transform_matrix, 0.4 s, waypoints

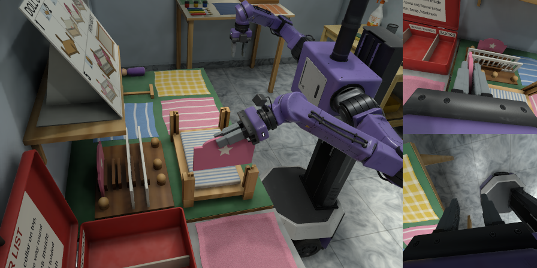R 350 -370 142, 0 0 -100, -100 -9 0, 43. L 580 409 253, 91 11 -41, 12 -99 0, 11. Base. Camera 734 1033 793, -12 -76 -63, -99 12 5
right matrix: 0.086 -0.996 -0.001 0.350 -0.996 -0.086 -0.001 -0.370 0.001 0.002 -1.000 0.142; gripper: 0.043
left matrix: 0.405 0.124 0.906 0.580 0.054 -0.992 0.111 0.409 0.913 0.004 -0.409 0.253; gripper: 0.011
base: 0.000 0.000 0.000

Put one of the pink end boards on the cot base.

right matrix: 0.086 -0.996 -0.001 0.350 -0.996 -0.086 -0.001 -0.370 0.001 0.001 -1.000 0.142
left matrix: 0.406 0.105 0.908 0.582 0.047 -0.994 0.094 0.415 0.913 0.004 -0.409 0.243; gripper: 0.000
